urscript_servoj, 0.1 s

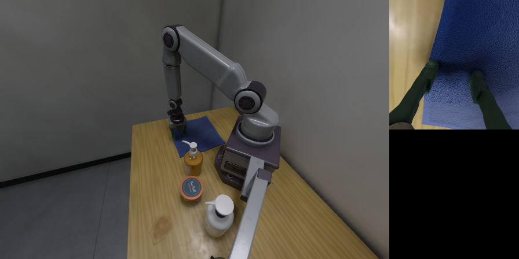R joints 5 60 119 -3 0 41, 349 -28 769, 0 0 -100, -68 -74 0, 48. Camera 38 387 1301, 33 -65 -69, -89 -46 0
servoj([0.0798, 1.0461, 2.0839, -0.0447, 0.0079, 0.7085])
rq_move(133)

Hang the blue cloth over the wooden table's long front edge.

servoj([0.0798, 1.0530, 2.0804, -0.0452, 0.0046, 0.7089])
rq_move(171)
